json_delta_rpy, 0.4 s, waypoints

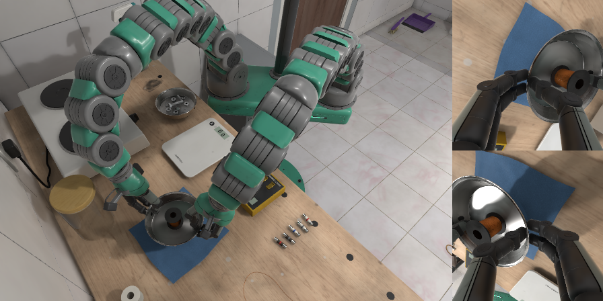R 684 -334 76, 8 33 -94, -25 -91 -34, 0, tips 0 -8 145, 12 6 147, -12 5 146. L 722 -200 76, 7 -37 -93, -25 -91 34, 0, tips 0 8 145, 12 -5 146, -12 -6 147. Camera 1032 -94 796, -62 -8 -78, -12 99 0

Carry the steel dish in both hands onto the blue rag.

{"right": {"position": {"x": 5.3, "y": -1.1, "z": -10.8}, "rotation": {"roll": 0.3, "pitch": -0.6, "yaw": -0.2}, "thumb": {"thumb_x": 0.0, "thumb_y": 25.4, "thumb_z": -16.4}, "index": {"index_x": 0.0, "index_y": -23.4, "index_z": -12.7}, "middle": {"middle_x": 0.0, "middle_y": -21.1, "middle_z": -11.7}}, "left": {"position": {"x": 4.2, "y": -0.3, "z": -10.2}, "rotation": {"roll": -0.4, "pitch": -0.4, "yaw": 0.2}, "thumb": {"thumb_x": 0.0, "thumb_y": -26.1, "thumb_z": -16.3}, "index": {"index_x": 0.0, "index_y": 20.9, "index_z": -11.4}, "middle": {"middle_x": 0.0, "middle_y": 23.9, "middle_z": -12.9}}}
